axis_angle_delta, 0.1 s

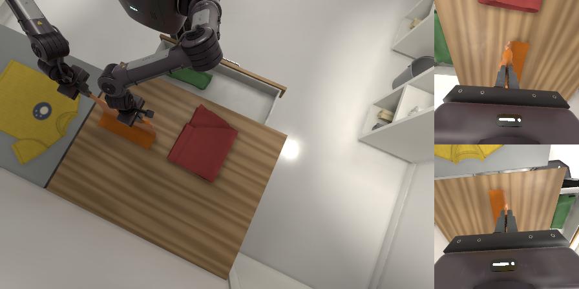R 496 -94 1072, 0 0 -100, -100 0 0, 3. L 495 125 1037, 0 -1 -100, 100 0 0, 4. Base. Camera 637 533 2011, -18 -8 -98, -42 91 0

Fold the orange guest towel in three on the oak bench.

right position: -2.6 0.0 -2.6; rotation: -0.27 0.62 0.74 0.2; gripper: 0.0
left position: -2.5 0.0 -2.7; rotation: 0.58 0.53 0.62 0.2; gripper: 0.0
base: 0.0 0.0 0.0
